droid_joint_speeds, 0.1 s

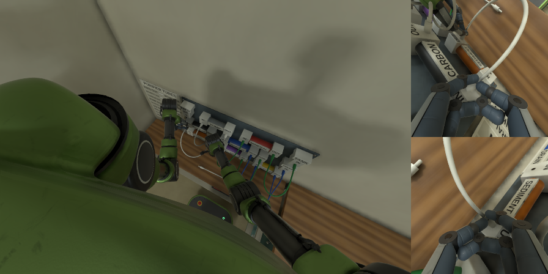R joints -49 26 50 -4 -83 -3, 477 218 886, 36 41 -84, 48 69 55, 0, tips 0 6 140, 12 18 147, -12 -19 99. L joints 32 8 97 -10 -106 -87, 480 411 1005, 31 -40 -86, -53 68 -51, 0, tips 0 3 140, 12 -9 144, -12 22 98. Torso joints 806. Base. Camera 94 35 1794, 43 24 -87, 48 -87 0

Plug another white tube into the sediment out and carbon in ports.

[0.02, 0.01, -0.03, 0.00, 0.02, -0.02, 1.00, 0.000, 0.000, 0.000, 0.000, 0.000, 0.000, 0.000, 0.000, 0.000, -0.01, 0.01, -0.02, 0.00, 0.00, 0.01, 1.00, 0.000, 0.000, 0.000, 0.000, 0.000, 0.000, 0.000, 0.000, 0.000, 0.000, -0.006, 0.000, 0.01]
